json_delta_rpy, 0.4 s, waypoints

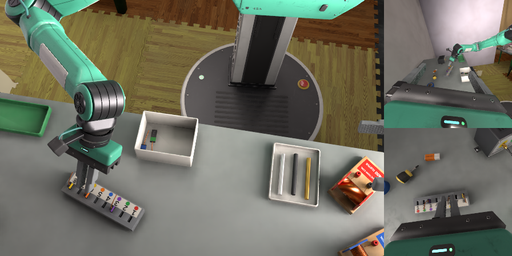R 590 -423 75, 52 -22 -83, -40 -92 0, 11. L 581 80 323, -3 -100 -7, -93 5 -36, 110. Camera 839 -181 903, -43 -3 -90, -8 100 0

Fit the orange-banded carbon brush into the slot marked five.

{"right": {"position": {"x": -0.8, "y": -1.3, "z": -37.9}}, "left": {"position": {"x": 0.1, "y": -0.1, "z": -0.2}, "rotation": {"roll": -0.1, "pitch": 0.0, "yaw": 0.0}}}
